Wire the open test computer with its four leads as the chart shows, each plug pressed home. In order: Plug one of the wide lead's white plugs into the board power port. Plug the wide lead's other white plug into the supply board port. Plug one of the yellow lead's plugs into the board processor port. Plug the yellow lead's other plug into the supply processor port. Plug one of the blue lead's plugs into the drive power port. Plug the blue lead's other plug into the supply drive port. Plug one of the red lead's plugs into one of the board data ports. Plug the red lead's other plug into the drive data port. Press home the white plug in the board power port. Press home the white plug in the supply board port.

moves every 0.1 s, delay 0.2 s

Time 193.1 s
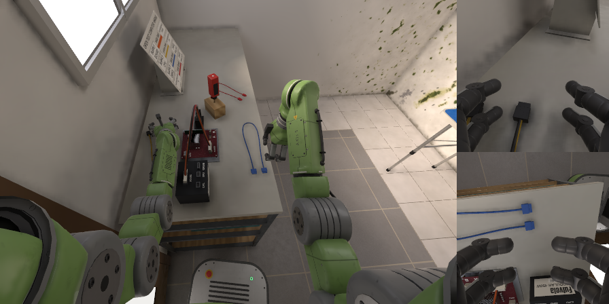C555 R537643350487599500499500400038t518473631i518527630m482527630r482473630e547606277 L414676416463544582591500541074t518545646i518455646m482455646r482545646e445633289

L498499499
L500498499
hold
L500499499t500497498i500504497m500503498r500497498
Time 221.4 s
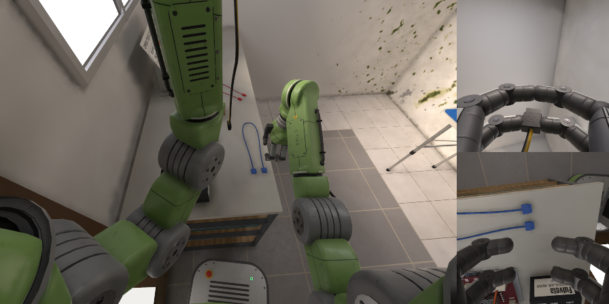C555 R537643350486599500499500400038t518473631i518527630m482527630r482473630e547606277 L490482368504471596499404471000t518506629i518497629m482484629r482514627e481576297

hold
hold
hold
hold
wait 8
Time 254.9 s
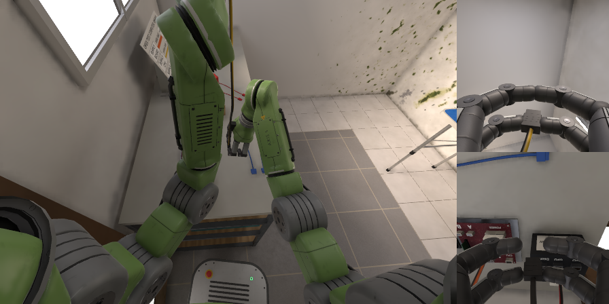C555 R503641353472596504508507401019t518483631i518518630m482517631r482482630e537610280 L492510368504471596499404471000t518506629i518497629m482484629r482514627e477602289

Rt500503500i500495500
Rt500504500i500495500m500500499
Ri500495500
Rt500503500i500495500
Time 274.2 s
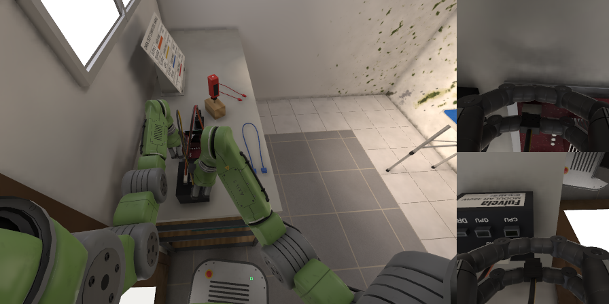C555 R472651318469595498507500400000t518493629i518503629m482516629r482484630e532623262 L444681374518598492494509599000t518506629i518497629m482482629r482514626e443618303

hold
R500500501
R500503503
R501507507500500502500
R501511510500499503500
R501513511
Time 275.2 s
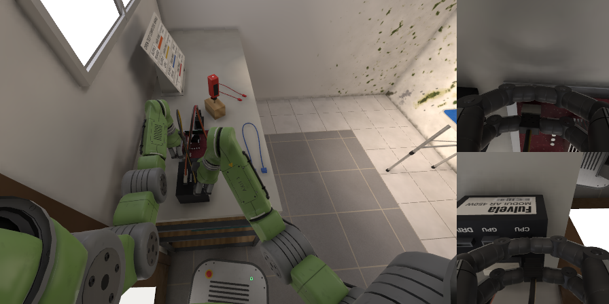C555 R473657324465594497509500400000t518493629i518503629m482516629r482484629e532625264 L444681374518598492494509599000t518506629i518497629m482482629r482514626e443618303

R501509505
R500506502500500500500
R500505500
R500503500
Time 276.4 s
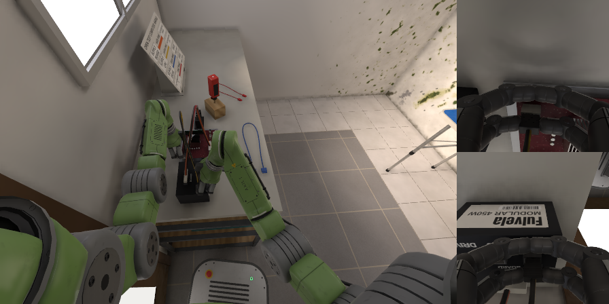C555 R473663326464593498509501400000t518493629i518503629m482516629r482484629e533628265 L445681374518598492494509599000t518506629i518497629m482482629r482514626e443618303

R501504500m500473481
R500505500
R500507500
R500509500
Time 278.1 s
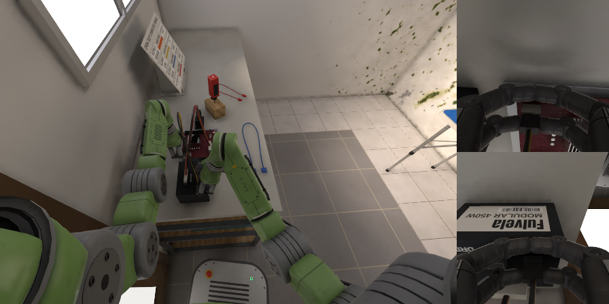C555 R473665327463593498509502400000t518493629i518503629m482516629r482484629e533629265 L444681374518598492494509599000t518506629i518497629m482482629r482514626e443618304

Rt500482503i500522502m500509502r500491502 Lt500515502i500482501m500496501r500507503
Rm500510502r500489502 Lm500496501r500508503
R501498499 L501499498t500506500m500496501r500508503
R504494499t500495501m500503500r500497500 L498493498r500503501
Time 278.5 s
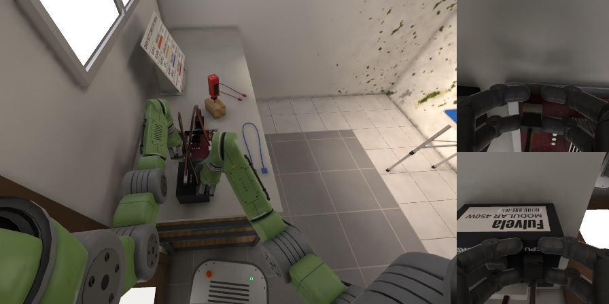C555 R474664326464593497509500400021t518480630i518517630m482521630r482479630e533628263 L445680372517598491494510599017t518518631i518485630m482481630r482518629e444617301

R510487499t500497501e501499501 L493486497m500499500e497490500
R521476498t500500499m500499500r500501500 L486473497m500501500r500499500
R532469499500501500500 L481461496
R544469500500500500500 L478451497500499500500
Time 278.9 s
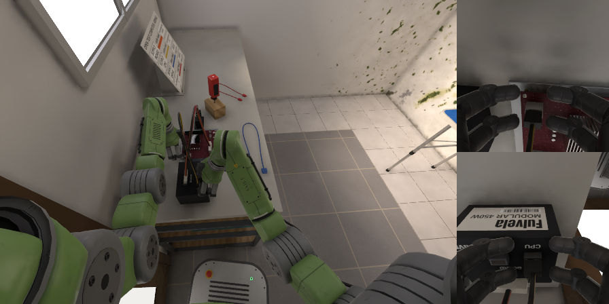C555 R476661325464593497509501400035t518474632i518525631m482526630r482474631e534629263 L443677372517598491494510599026t518521630i518479630m482478631r482523631e443616301

R552475503500497498500 L478447498500500500500
R555487509501491494500 L482446502501506504500
R554497517502485490500 L486446507502512508500
R550504523502480488500 L491451511503518513500
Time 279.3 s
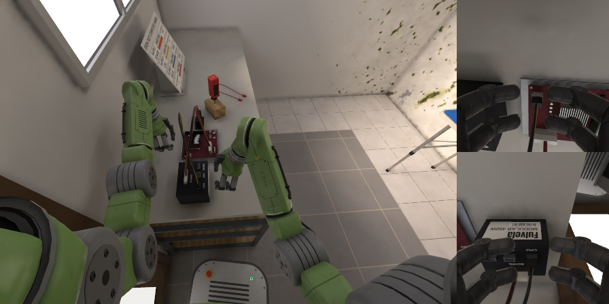C555 R494650327465594498511502401034t518475630i518525631m482525631r482475631e539624262 L433657371517598492494509599026t518521630i518479630m482479631r482522631e439608301

R546506526503477487500 L494457514505521515500
R542506526504474487500 L496462514507523517500
R538507524505473488500 L497465513508524517500
R535508524506471490500 L499466512509524517500
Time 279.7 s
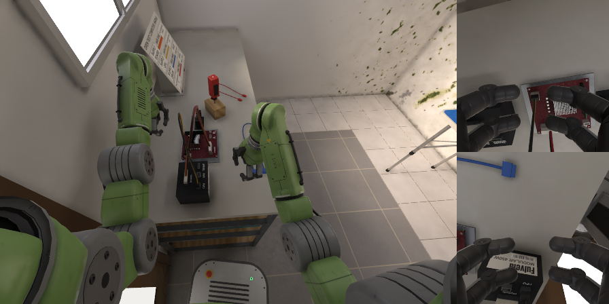C555 R514652336481598493539501408034t518475630i518525631m482525631r482475631e542614267 L429639376497600496519504598026t518521630i518479630m482479631r482522631e441594304

R533511524506470492500e503491514 L500467512510523517500e508499497
R533515526506470495500 L502466511511523517500
R532520527505471496500 L503465510512523517500
R530528527504473497500 L505463509513522516500
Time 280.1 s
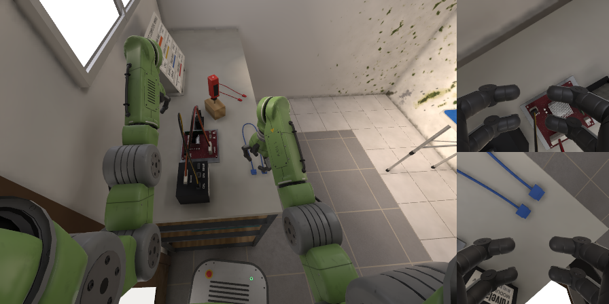C555 R528656346496600495572500431034t518475630i518525631m482525631r482475631e542609273 L427625383475596514550500587026t518521630i518479630m482479631r482522631e446591302

R526533524504476498500 L508461510514520514500
R517536515503484500500e504508508 L511459510514520513500e507512491
R508534506503492500500e503503502 L513458510515520512500e506514494
R502527501 L516457509515520511500
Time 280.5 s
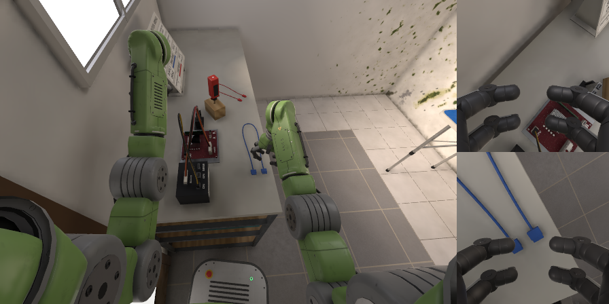C555 R540668357500600499592500461034t518475630i518525631m482525631r482475631e545610280 L430609388464584541574499567026t518521630i518479630m482479631r482522631e450594295

R500516499 L520457508515520509500
R499507499 L526460506514520507500
R500503499 L532465504512521506500
L540472501509519503500
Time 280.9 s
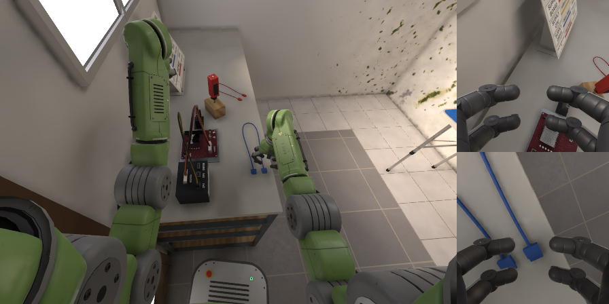C555 R541676358500600500593500464034t518475630i518525631m482525631r482475631e546611280 L437590393468568566590500543026t518521630i518479630m482479631r482522631e453597292

L546480498507517501500
L544487497504513500500
L537492496503510501500
L525495497502506500500
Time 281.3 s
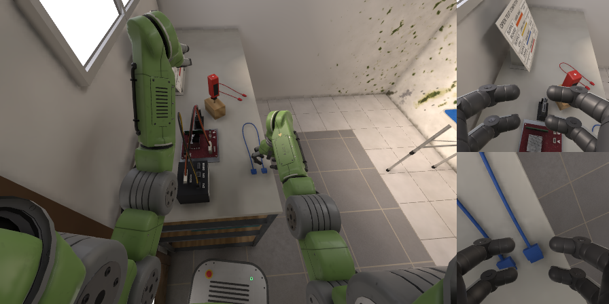C555 R541677358500600501593500464034t518475630i518525631m482525631r482475631e546611280 L454580394485558580598500519026t518521630i518479630m482479631r482522631e456598290

L515498497501504500500
L506499498
hold
hold
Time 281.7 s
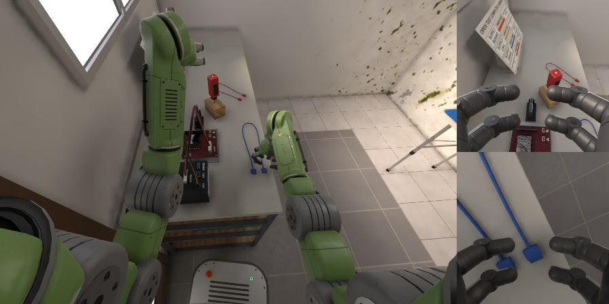C555 R540677358500600501593501464034t518475630i518525631m482525631r482475631e545611280 L464578393491556582599501511026t518521630i518479630m482479631r482522631e458598289

hold
hold
R499499499e500512502 Le500507506
hold
hold
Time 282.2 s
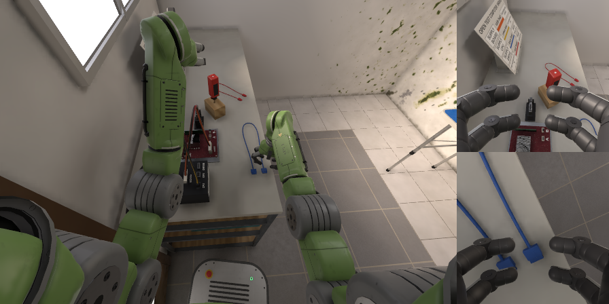C555 R540677358500600501593500464034t518475630i518525631m482525631r482475631e545611280 L464578393491556582599500511026t518521630i518479630m482479631r482522631e459598289

hold
hold
R500504499500498500500
R500509500500496500500
R501515501500495500500 L500500499
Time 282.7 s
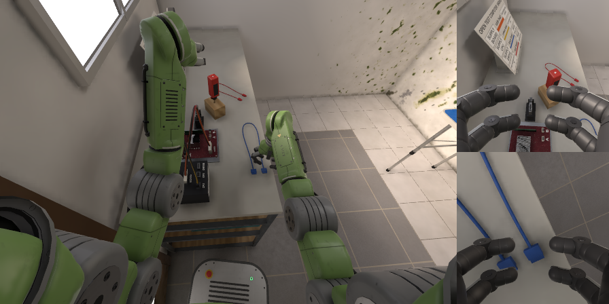C555 R540677358500600501593500464034t518475630i518525631m482525631r482475631e545614280 L464578393491556582599500511026t518521630i518479630m482479631r482522631e459599290

R501517501500496500500
R501518500
R500514500
R500509499
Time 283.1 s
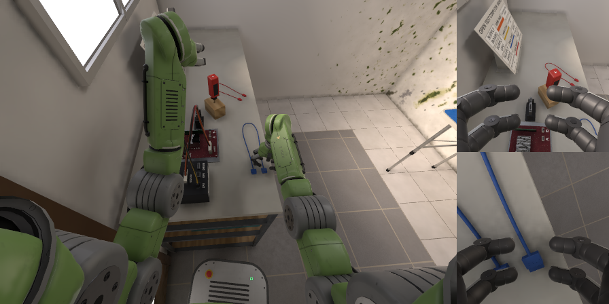C555 R540682359500600500595500470034t518475630i518525631m482525631r482475631e545616281 L464578393491556582599500511026t518521630i518479630m482479631r482522631e459599290

R500505498
hold
R500501499
hold
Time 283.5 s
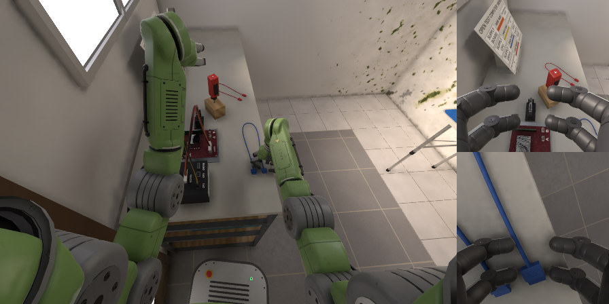C555 R541687359500600500595500470034t518475630i518525631m482525631r482475631e545617282 L464578393491556582599500511026t518521630i518479630m482479631r482522631e459599290

R500500499
Rt500502501i500497500m500497500r500503500
Rt500504501i500495500m500495500r500505500
Ri500495500m500495500r500505500
Rt500503500i500495500m500495500r500505500
Rt500503500i500495500m500495500r500505500
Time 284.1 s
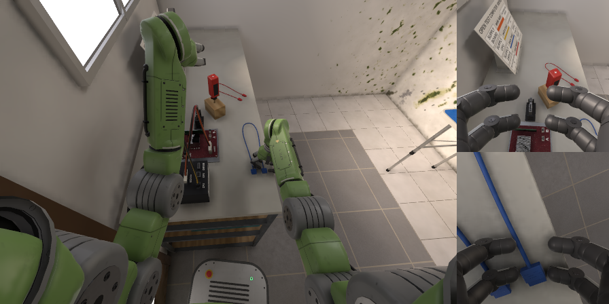C555 R540687359500600500595500470029t518477630i518522631m482522631r482477631e545618282 L464578393491556582599500511026t518521630i518479630m482479631r482522631e459599290

Ri500495500m500500499r500500499
Rt500503500i500495500m500501499r500499499
Rt500504500i500495500
Ri500495500
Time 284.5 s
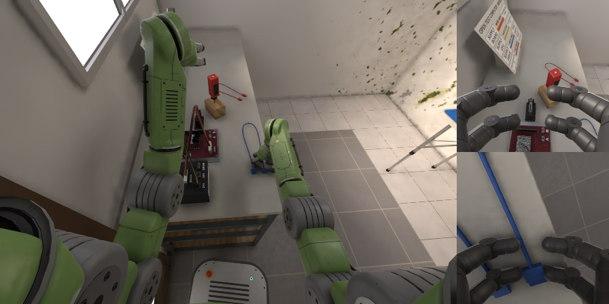C555 R540687359500600500595500470020t518480630i518516631m482520631r482480631e545618282 L464578393491556582599500511026t518521630i518479630m482479631r482522631e459599290

Rt500503500i500495500
Rt500503501i500495500
Rt500503501i500495500
Rt500503501i500495500
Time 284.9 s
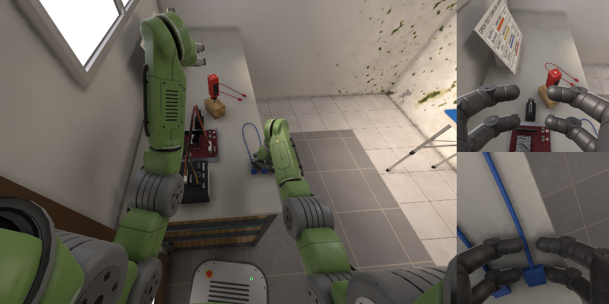C555 R540687359500600500595500470011t518484630i518511631m482521630r482479630e545618282 L464578393491556582599500511026t518521630i518479630m482479631r482522631e459599290

Rt500503500i500495500
Rt500503500i500495500
Rt500503500i500495499
Ri500497500
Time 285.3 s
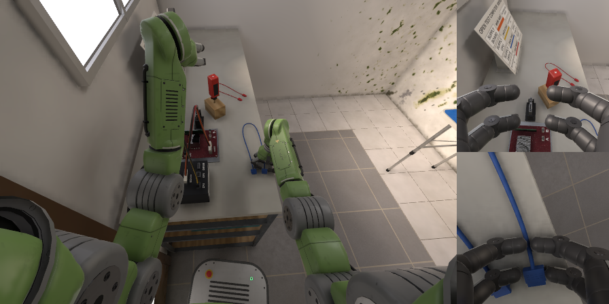C555 R540687359500600500595500470001t518487630i518505631m482521630r482479630e546618282 L464578393491556582599500511026t518521630i518479630m482479631r482522631e459599290

Rt500502498i500494496m500494498r500506498
Rt500510493i500483487m500482491r500518491
Rt500517487i500474476m500474483r500527483
Rt500516489i500476479m500477486r500524486
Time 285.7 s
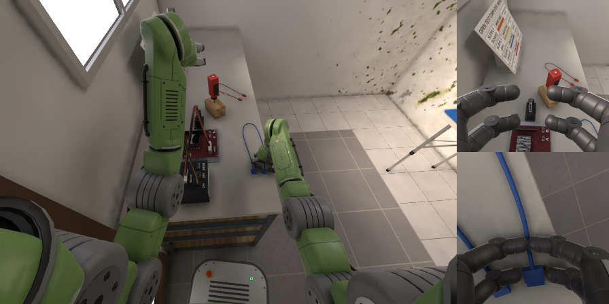C555 R541687359500600500595500470000t518488630i518502631m482518629r482481629e545618282 L464578393491556582599500511026t518521630i518479630m482479631r482522631e459599290

R500501499i500477480m500476486r500524486
Rt500514491i500477481m500475485r500525486
R500499499t500515490i500476480m500474484r500525485
Ri500475479m500473483r500526484
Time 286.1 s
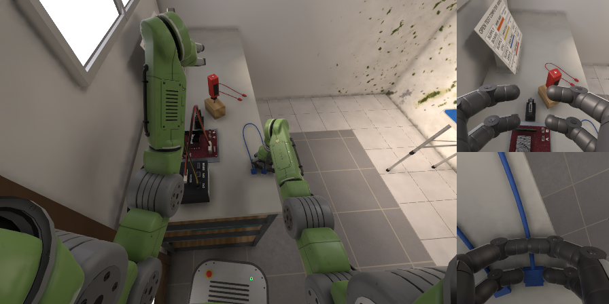C555 R540687359500600500595500470000t518491629i518500629m482518629r482482629e545618282 L464578393491556582599500511026t518521630i518479630m482479631r482522631e459599290

Rt500516488i500474477m500472481r500527482
R500500499t500517488i500474476r500528481
Rm500471480
hold
hold
Rr500529481
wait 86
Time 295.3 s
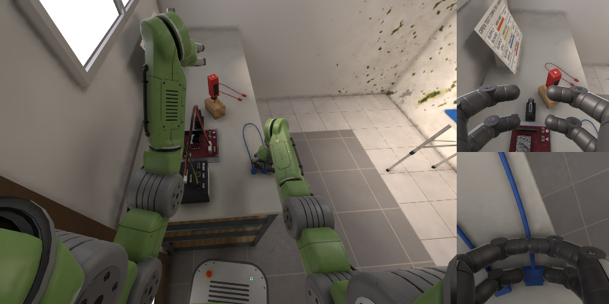C555 R540687359500600500595500470000t519491629i518500630m482518630r482482630e545617282 L464578393491556582599500511026t518521630i518479630m482479631r482522631e459599290

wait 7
R500496499 L507501497499500500500t500504500i500496500m500496500r500503500
R501491499e500498501 L515503494498501500500e507503504
R502483500501499500500r500529480e501494501 L529507490496501499500e513503503
R505477501501497500500r500529479 L539511486494501499500
R511475505501493500500 L547516483493502499500
R517481507501489499500 L549523480491502499500
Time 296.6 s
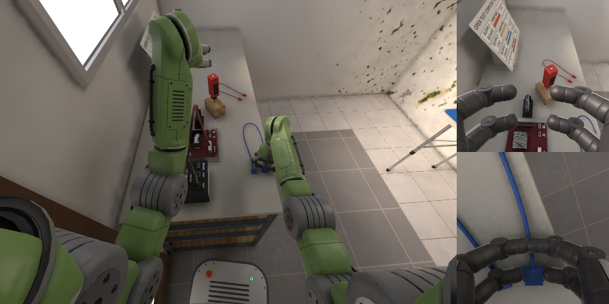C555 R541683359500600500596500471000t519491629i518500630m482517630r482482631e546616281 L470579391492559581600500510034t518525631i518475630m482475631r482524631e462599290

R521486510502487499500 L547528480489502499500
R522491511503485499500 L543532479488502499500
R522494511503484500500 L538537479486501499500
R523494511503484500500 L534541479485500499500
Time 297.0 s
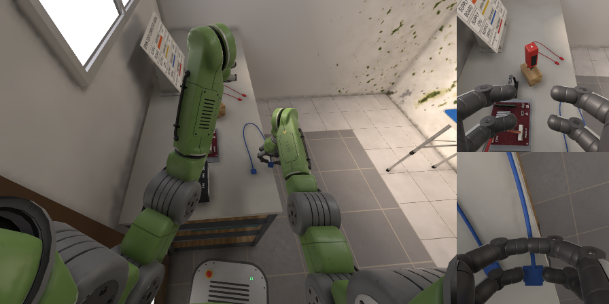C555 R547675362500600503599500484000t519491629i518500630m482517630r482482630e547612283 L489589384494568573600500508034t518525630i518475630m482475631r482525631e469600288

R523494511503485500500 L530543480485500499500
R524494511503485500500 L527546480484500498500
R524493511504486500500 L525547481483500498500
R524493511503487500500e507498504 L523547483482500498500e507498506
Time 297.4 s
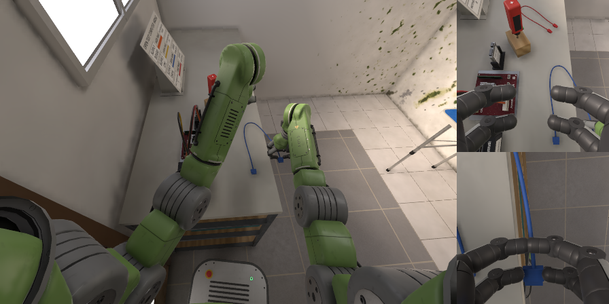C555 R555674367499600506600501504000t519491629i518500630m482517630r482482630e551610286 L502604377495580560600501507034t518525630i518475630m482475631r482525631e474600286

R522494509502491500500 L521548484481500498500
R518495508501494500500 L521548485480500498500
R512496505e506492508 L520549486481499498500
R507498503e504493505 L519550486482499498500
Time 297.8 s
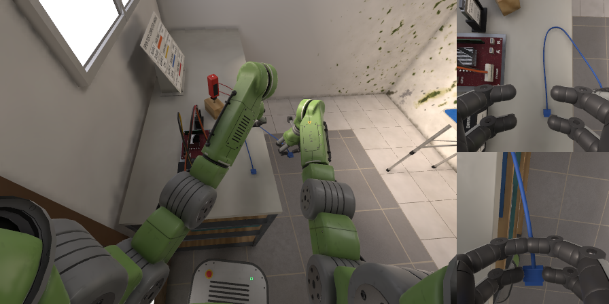C555 R566671372497599510597500524000t519491629i518500630m482517630r482482630e556609289 L513626368497593536600500507034t518525630i518475630m482475631r482525631e476601287

L516552486484499498500
L514553487486500498500
R499498498 L511553490490500498500
L508552492494500498500
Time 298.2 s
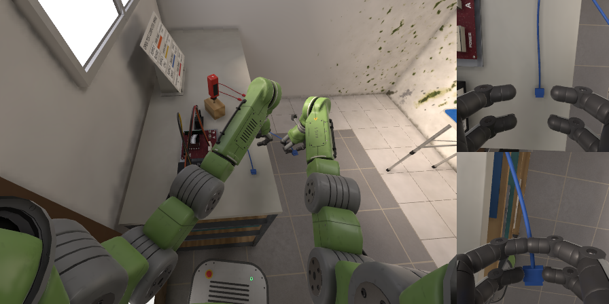C555 R570671374497599510596500526000t519491629i518500630m482517630r482482630e557606291 L522648362498599511600501509034t518525630i518475630m482475631r482525631e480603292

L505547494
L502538496
L500525498501500499500
L499515499
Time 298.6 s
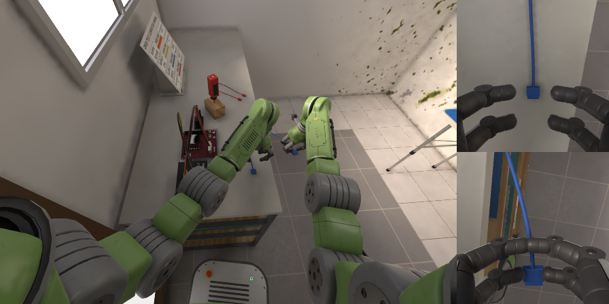C555 R570670374497599510596500526000t519491629i518500630m482517630r482482630e557606291 L526669358499600499600501509034t518525630i518475630m482475631r482525631e482610295

L499506500
L499502500
hold
hold
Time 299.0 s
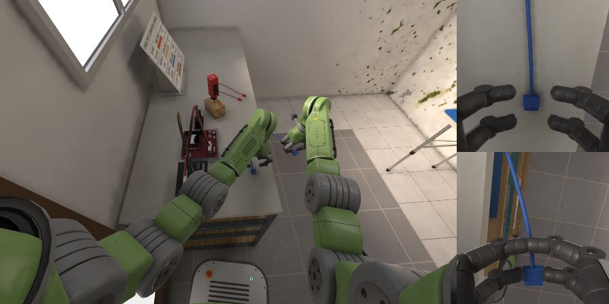C555 R570670374497599510596500526000t519491629i518500630m482517630r482482630e558606291 L526677358500600500600500509034t518525630i518475630m482475631r482525631e482613294

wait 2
R498499499 L498498499
hold
L498499499
hold
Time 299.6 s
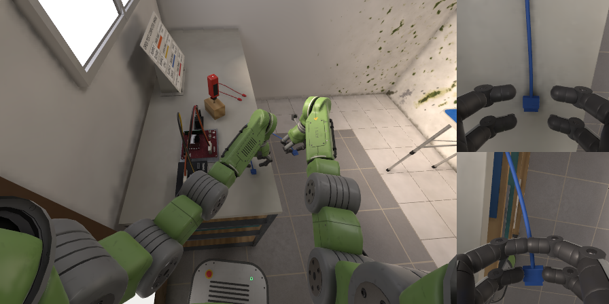C555 R570670374497599510597500526000t519491629i518500630m482517630r482482631e557606291 L526677358500600500600500509034t518525630i518475630m482475631r482525631e482613294

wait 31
L499504499
L499509499
L498514499
L498517499
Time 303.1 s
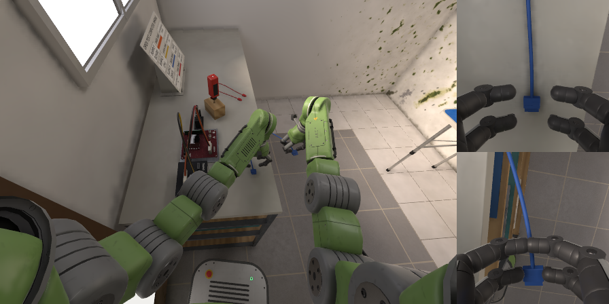C555 R569670374497599510596500526000t519491629i518500630m482517630r482482630e557606291 L526677358500600500600500509034t518525630i518475630m482475631r482525631e482614294

L498517499
L499514499
L499509499
L499506499
